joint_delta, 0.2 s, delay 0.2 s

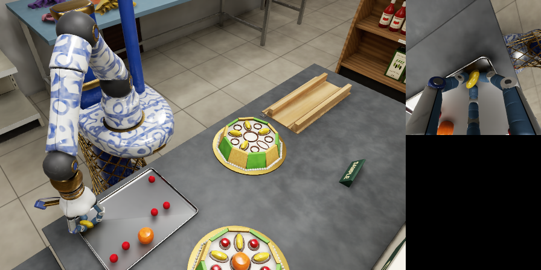R joints 43 29 -4 108 2 44 -168, 366 -320 870, -1 0 -100, -50 87 0, 21, tips 0 -18 146, 16 10 146, -15 9 146. Torso joints 494. Base. Camera 940 -403 1675, -53 49 -69, 68 74 1

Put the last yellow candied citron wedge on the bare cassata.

R520458536493474548535484t500506498i495496498m504496498 T501 B500500500
